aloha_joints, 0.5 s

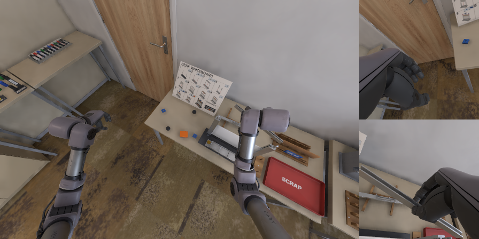R joints 21 8 117 -24 -107 36, 486 -388 349, 5 -5 -100, 64 -76 7, 5, tips 15 37 124, 21 57 126, 5 57 125, -12 43 55, -28 40 51. L joints 8 35 117 30 -84 15, 502 400 286, 1 0 -100, -100 0 -1, 33, tips 15 -22 124, 23 -71 126, 5 -71 126, -11 -40 66, -27 -38 59. Torso joints 532. Base. Head 0 63. Camera 223 0 885, 45 0 -89, 0 -100 0
[0.140, 0.605, 2.042, 0.519, -1.460, 0.262, 0.35, 0.015, -0.022, 0.124, 0.023, -0.071, 0.126, 0.005, -0.071, 0.126, -0.011, -0.040, 0.066, -0.027, -0.038, 0.059, 0.361, 0.134, 2.041, -0.414, -1.875, 0.622, 0.06, 0.015, 0.037, 0.124, 0.021, 0.057, 0.126, 0.005, 0.057, 0.125, -0.012, 0.043, 0.055, -0.028, 0.040, 0.051, 0.532, 0.000, 0.000, 0.000, 0.000, 1.100]

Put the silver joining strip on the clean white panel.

[0.142, 0.603, 2.041, 0.518, -1.461, 0.260, 0.35, 0.015, -0.022, 0.124, 0.023, -0.070, 0.126, 0.005, -0.071, 0.126, -0.012, -0.041, 0.066, -0.027, -0.038, 0.059, 0.184, 0.091, 2.209, -0.285, -1.763, 0.447, 0.00, 0.019, 0.063, 0.113, 0.020, 0.041, 0.119, 0.005, 0.045, 0.119, -0.012, 0.044, 0.055, -0.028, 0.040, 0.051, 0.532, 0.000, 0.000, 0.000, -0.001, 1.100]
